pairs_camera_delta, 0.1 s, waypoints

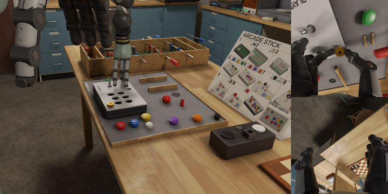R -94 -57 318, -2 90 43, 23 -42 88, 126, tips 0 -75 145, 23 74 147, 0 74 147, -23 74 147. L -96 -89 1163, -2 90 44, 6 -44 90, 21, tips 0 21 145, 23 -77 145, 0 -18 146, -23 -81 144. Base. Camera 507, 2 -90 -44

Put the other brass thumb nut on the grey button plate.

R: position x=+0 y=+1 z=-1 rotation rx=+0.1 ry=+0.0 rz=-0.1 | L: position x=+0 y=+1 z=-1 rotation rx=+0.4 ry=-16.6 rz=-8.0 grip=-1 thumb thumb_x=+0 thumb_y=-1 thumb_z=+0 index index_x=+0 index_y=+0 index_z=+0 middle middle_x=+0 middle_y=+0 middle_z=+0 ring ring_x=+0 ring_y=+0 ring_z=+0 | base forward=+0 left=+0 turn_left=+0.0
